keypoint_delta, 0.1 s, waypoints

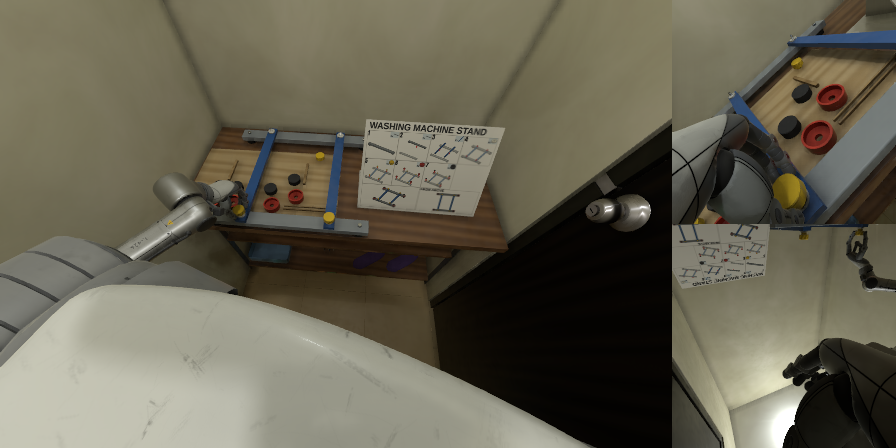R 282 526 -151, 49 -82 28, -60 -9 80, 104, tips 9 -10 133, 25 112 135, 7 113 135, -11 113 131. L -320 635 449, -1 100 0, -31 0 -95, 33, tips 14 -26 134, 26 -74 135, 6 -75 135, -11 -44 63. Base. Camera 718, 0 85 53, 100 0 0

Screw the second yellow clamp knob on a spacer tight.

R500500500t500500500i500500500m500500500r500500500 L500500500514500493488500507t500500500i500499500m500499500r500500500 B499500500
